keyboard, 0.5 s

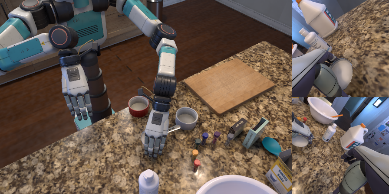R -205 573 534, 0 100 1, 31 1 -95, 93, tips 15 -10 122, 21 103 119, 4 105 123, -13 106 120, -28 101 98. L 18 742 496, 0 100 0, 28 0 96, 93, tips 15 10 122, 21 -103 119, 4 -105 123, -13 -106 119, -28 -102 98. Camera 774, 0 71 70, 100 1 0

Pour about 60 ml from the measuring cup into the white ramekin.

L> f1 w1 x11 thumb 0 -10 0 index 0 9 3 middle 0 10 0 ring 0 10 0 little 0 7 4
